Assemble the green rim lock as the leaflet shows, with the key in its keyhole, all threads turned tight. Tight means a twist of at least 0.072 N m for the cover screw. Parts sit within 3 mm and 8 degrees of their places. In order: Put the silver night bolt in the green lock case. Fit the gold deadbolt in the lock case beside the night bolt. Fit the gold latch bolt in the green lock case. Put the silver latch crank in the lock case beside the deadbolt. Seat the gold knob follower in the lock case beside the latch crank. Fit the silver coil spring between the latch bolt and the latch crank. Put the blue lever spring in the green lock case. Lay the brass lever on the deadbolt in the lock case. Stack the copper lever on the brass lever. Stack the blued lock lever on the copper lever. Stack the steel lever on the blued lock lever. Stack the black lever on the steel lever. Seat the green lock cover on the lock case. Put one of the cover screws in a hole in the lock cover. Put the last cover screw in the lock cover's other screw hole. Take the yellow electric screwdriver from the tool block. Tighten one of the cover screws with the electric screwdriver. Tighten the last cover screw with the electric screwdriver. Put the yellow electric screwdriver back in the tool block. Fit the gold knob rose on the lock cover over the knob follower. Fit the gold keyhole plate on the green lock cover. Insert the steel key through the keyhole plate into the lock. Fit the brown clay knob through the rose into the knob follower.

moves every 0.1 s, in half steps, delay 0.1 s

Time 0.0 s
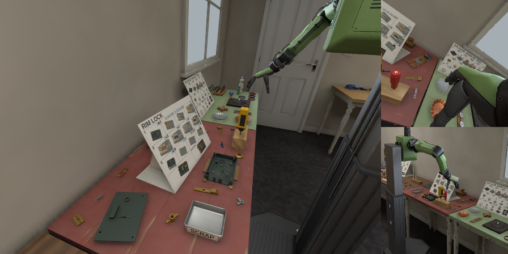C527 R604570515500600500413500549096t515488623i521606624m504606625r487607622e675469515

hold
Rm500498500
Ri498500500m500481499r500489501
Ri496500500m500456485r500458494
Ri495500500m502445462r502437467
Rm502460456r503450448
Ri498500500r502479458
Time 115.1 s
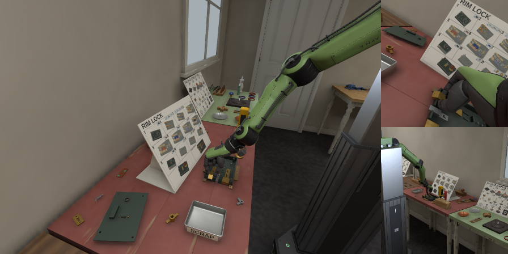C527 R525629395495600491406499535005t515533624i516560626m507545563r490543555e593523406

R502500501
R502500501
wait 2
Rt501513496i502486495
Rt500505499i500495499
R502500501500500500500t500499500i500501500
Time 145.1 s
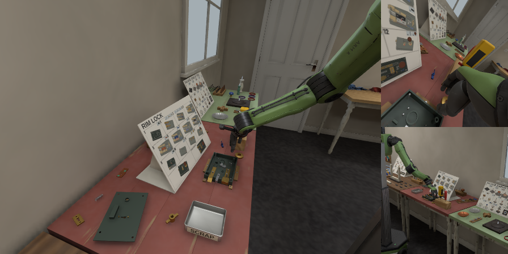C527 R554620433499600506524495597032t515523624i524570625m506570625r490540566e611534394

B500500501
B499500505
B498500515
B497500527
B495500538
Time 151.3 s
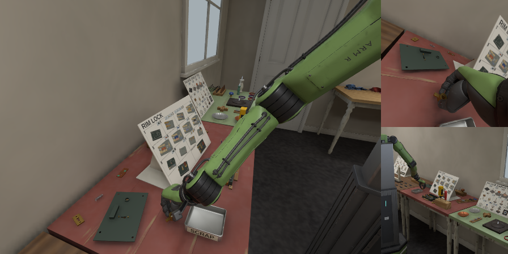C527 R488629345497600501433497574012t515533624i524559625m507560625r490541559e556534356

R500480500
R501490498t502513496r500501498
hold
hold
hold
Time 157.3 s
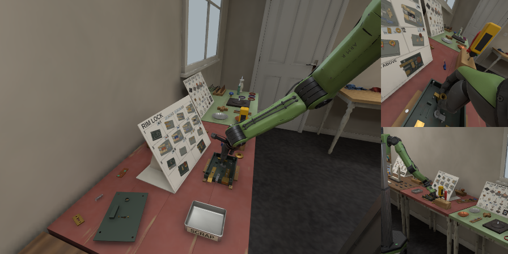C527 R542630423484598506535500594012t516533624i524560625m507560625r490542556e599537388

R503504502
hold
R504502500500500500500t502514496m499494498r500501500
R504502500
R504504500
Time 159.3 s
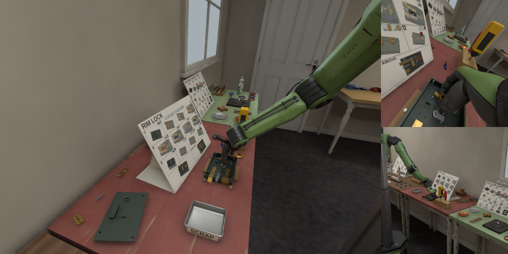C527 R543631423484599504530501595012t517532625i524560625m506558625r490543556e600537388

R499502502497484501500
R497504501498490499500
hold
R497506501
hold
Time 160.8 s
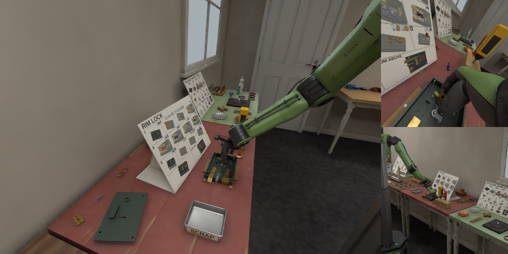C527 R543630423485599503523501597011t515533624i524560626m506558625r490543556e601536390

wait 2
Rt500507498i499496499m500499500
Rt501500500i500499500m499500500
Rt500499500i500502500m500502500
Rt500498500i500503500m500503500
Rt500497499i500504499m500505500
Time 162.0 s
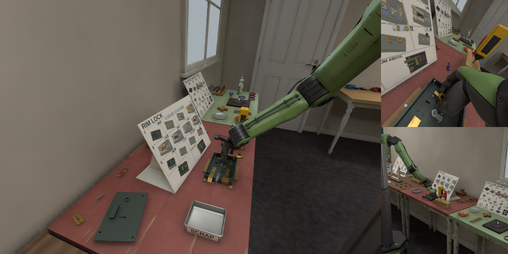C527 R543630423485599503523501597019t515528624i524565626m506559623r490543556e601536390

R501496503501498503500m501509503
R501484503m501509503
R499476502503500502500m500508502
R498470499503500502500i500501500m500502500r500499502
R499474497503500502500m500498499r500499505
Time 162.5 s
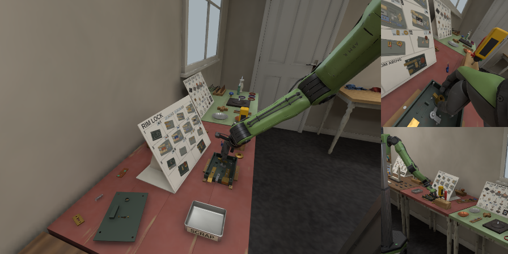C527 R543626423483598505523499597023t515528624i524565626m506569626r490543556e604533392

R499484497m500497499r500497506
Ri499500500m500497499r500498506
R500500500r500499505
hold
Rr500500502
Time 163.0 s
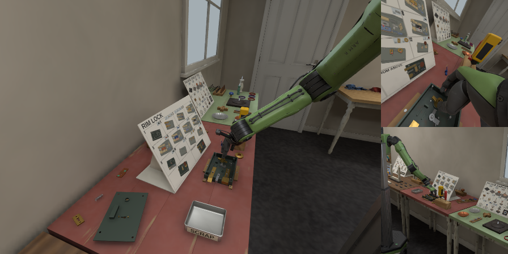C527 R543624423483598506523498597022t515528624i523566626m506565625r490540564e604532393

hold
Rr500500501
hold
R500504500
R502512501498500499500
R502518501
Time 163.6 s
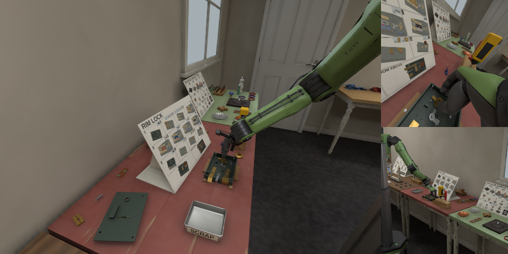C527 R543626423483598505523499597022t515528624i523566626m506565625r490540566e604533393

R500520500497500501500
R497520501497500501500
R499518502498500499500
R500516500498500499500
R500512500498500499500
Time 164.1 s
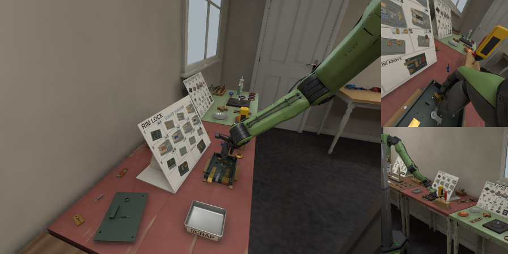C527 R543630423483599503523501597021t515528624i523566626m506563624r490540566e602535390

R502512501m500502501
Rm500503502
Rm500504502
Rm500505502
hold
Rm500506503
Rm500507503
Rt500505500i500494500m500499502
Rm500497501
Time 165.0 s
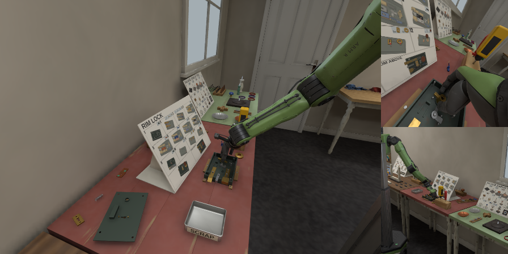C527 R543630424484599503523501597019t515529624i523564626m506562625r490540566e601535390

Ri500494499m500496500
Rt500499500i500493499m500495500
Rt500501500i500498500m500501500
Rt500506498m500499499r500500499
Rt501510497i500499499m499498499r500500497
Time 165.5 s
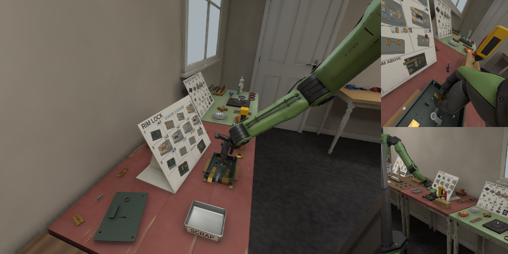C527 R543630424484599503523501597013t515531625i524559626m507560624r490540566e601535390

hold
R500510496t501506499i499496499r500500497
Rr500500497
hold
Ri499496498r500500497
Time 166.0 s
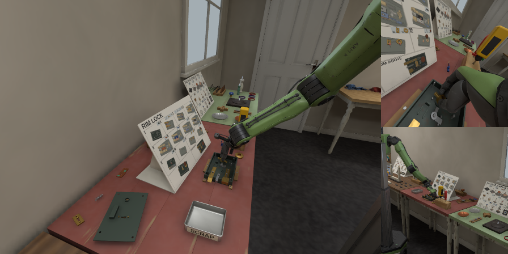C527 R543630424484599503523501597011t515534624i524559626m506560625r490540561e601535390

hold
hold
R502510497497498501500r500501498
R502510497497492501500
R504510498496488500500
R504510498496486500500r500501499
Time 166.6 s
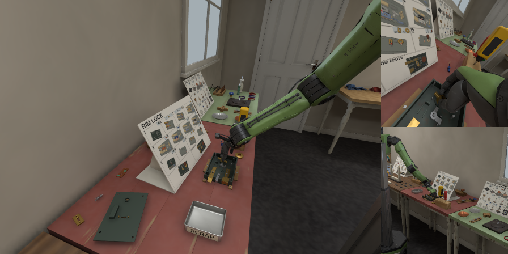C527 R543630424484599502518501598010t516534624i524559625m506560625r490541558e602535391

R504510498496488500500
hold
R501512498
hold
hold
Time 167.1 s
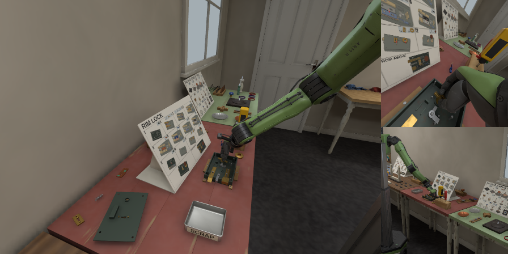C527 R543630424484599500513502599010t516534624i524559625m506559625r490542557e603534392

hold
R499502502500500500500
Rt499505498
hold
hold
hold
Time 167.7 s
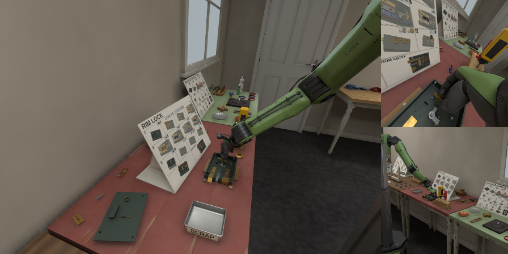C527 R543630424485599501513501599010t515534624i523558625m506559625r490542557e603534392

R500500500500500500500
Rt500505499i500498500m500497499
hold
hold
hold
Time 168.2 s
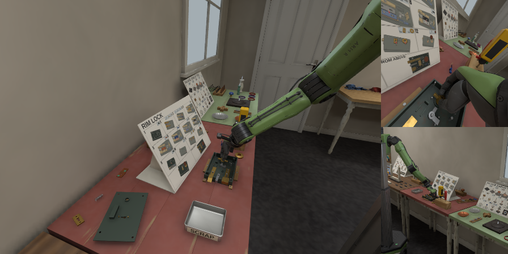C527 R543629424485599501513501599009t515534624i524557625m506559625r490542557e604534392

R500500500
hold
hold
Rt500505499i499498499m500495498
Rt500503499m500497498
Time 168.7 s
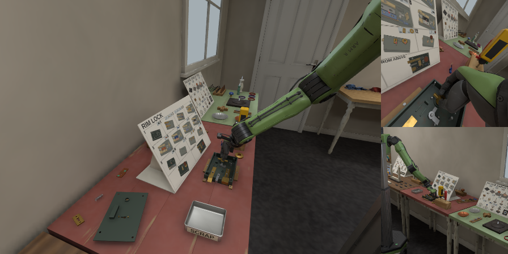C527 R543629424485599501513501599008t515535624i523557625m506559625r490542557e604534392

Rt500501500i500499500m500499500
Rt500499500i501502501m500501500
Rt500498500i501503500m500503500
Rt500496500i500505500m500504500
Rt500496500m500504500
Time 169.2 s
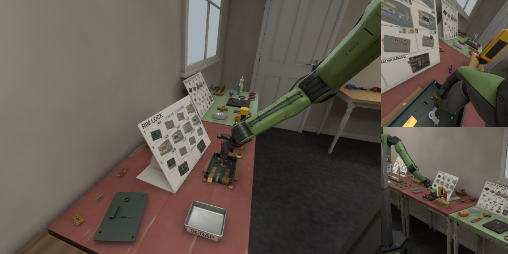C527 R543629424485599501513501599013t515532624i524559625m506560625r490542557e604534392

Rm500505501
Rt500499500i500501500
Rt500501500m500505501
R501504498499500502500
R502504497m500505501
R502494497m500505502
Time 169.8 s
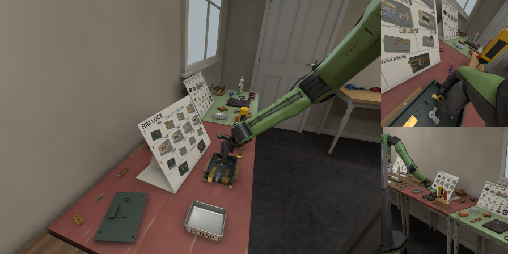C527 R543629424484599500513502599017t515531624i524562625m506564624r490542557e604534392

R503482499502500501500
R500472500503500502500
R501470498503500502500t500499500i500502500m500499499r500499504
R500480496t500498500i500503500m500498499r500499505
Rr500499506
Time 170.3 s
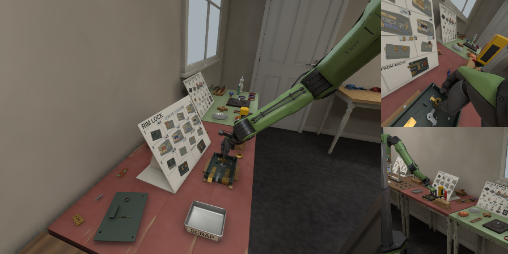C527 R543624424483598503513499599020t515530624i524564625m506566625r490541560e607530396

Rr500499505
hold
Rr500500502
R500500500r500500501
Ri500501501r500500501
Rt500494502i500507502m500495497
Rt500482503i498521503m499483484
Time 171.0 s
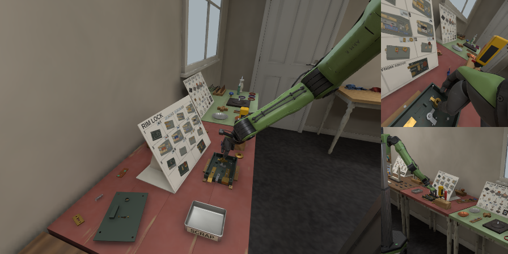C527 R543624423483598503513500599022t515529624i524566626m506565625r490540566e607531395

Rt500471501i494532500m500478466
Rt501469498i495530497m501486462
Rt500476496i494519495m501497470
Rt500486497m500500484
Rm500500492
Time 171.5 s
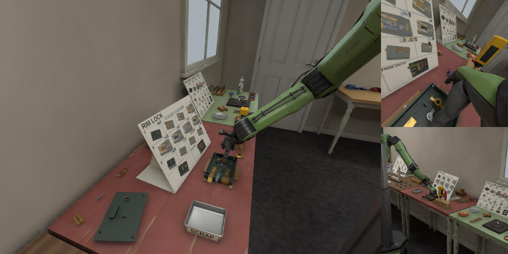C527 R543624423483598503513500599068t515490623i516602625m506544578r490540566e607531395

hold
hold
R499498502t500505501i499496500
R499496506503502499500t500512501i499489500
R497494510t500514501
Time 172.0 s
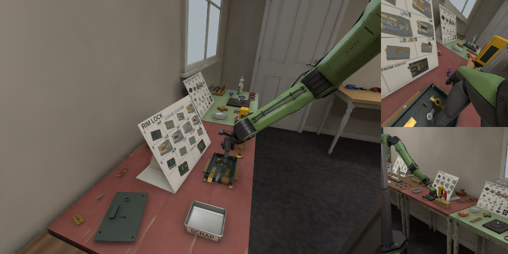C527 R543623424483598504514499599057t515496624i515592627m506544574r490540566e606530396

R494492510504504498500t500513501i500494499
R490486517505506499500t500513500i500492499
R485478526510510499500t500512500i500489500
R477462544516516496500t500510500i500489500
R465444561522522494500t500501500i500498500
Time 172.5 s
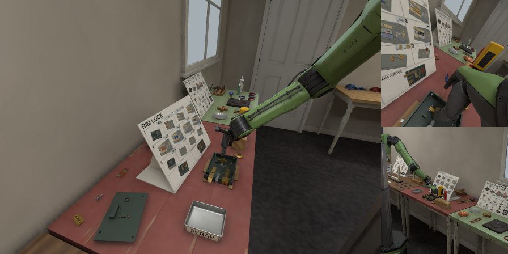C527 R539617432486598514523489597033t515514625i515579625m506544574r490540566e602530396

R460430569524526495500t501505500i501494500m500500498r500500498
R461424568523526497500t500502500i500497500m500499500r500500501
R463418564523528497500t500503500r500500501
R465412561522528499500i500498500m500500501r500500501
R467408557521530500500t500506499i500493499m500500498r500500498
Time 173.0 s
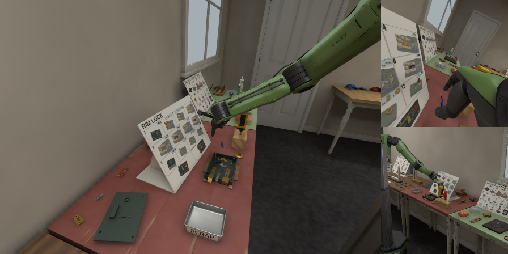C527 R530599448493594533542472586028t515516625i515576625m506543574r490540566e587526399

R469406554520530502500t500502500i500498500m500501500r500500499
R471404550517530503500i500502500m500500501
R476404546516528504500r500500501
R478400543515528506500
R481398542512530507500
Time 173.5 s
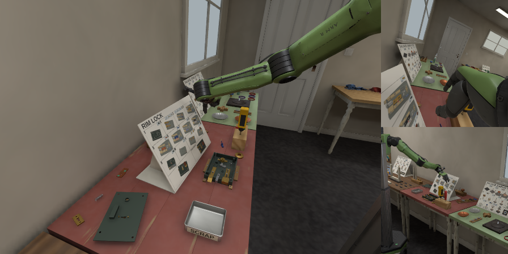C527 R523575461501588547564463568026t515518625i515576625m506543574r490540566e574518402

R482396540509530508500
R484398539507530511500
R487396539506528513500
R493396537505528515500
R496396539504526516500
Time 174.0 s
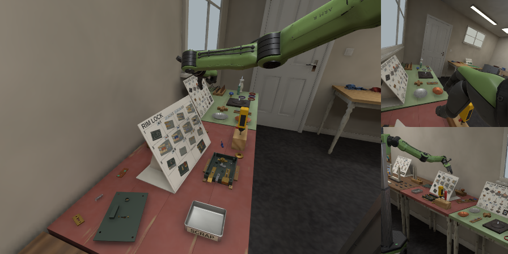C527 R519548471505585552582467546026t515518625i515576625m506543575r490540566e563506405

R497396542502524520500
R499396546500520523500
R501400547499518525500
R503406550497514529500
R505414551497508529500
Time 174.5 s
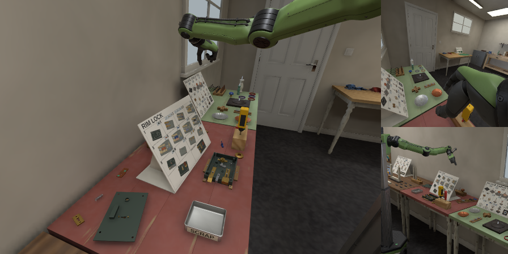C527 R519523483496586551594486531026t515518625i515576625m506543575r490540566e557490408

R505432544499504525500
R503452534502502517500
R501476519501500510500e501482505
Re502500504
hold
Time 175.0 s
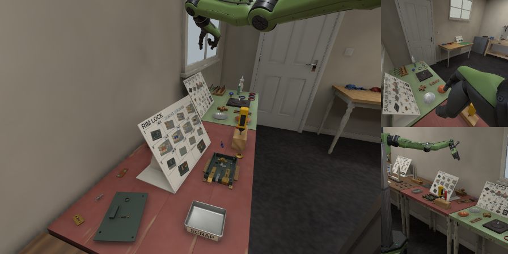C527 R519512490485585550596500529026t515518625i515576625m506543575r490540566e556483410

hold
hold
B500500505
B500500512
B500500523
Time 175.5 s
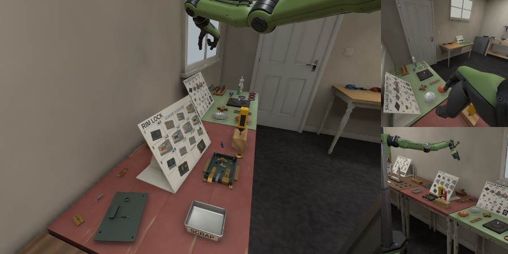C527 R515512488484585550595500531026t515518625i515576625m506543575r490540566e555483409

B500500532
R496498495 B500500542
B500500549
B500500557
R499500497 B500500564
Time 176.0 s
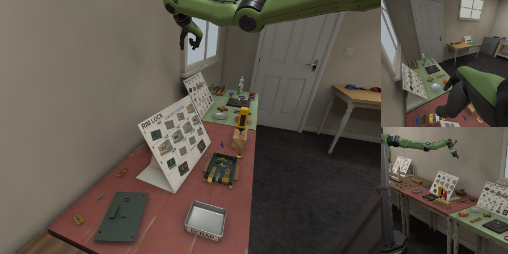C527 R489512470477585547589500545026t515518625i515576625m506543575r490540566e540483397

B500500571
R498500496 B500500575
B500500580
R499498497 B500500583
B500500586
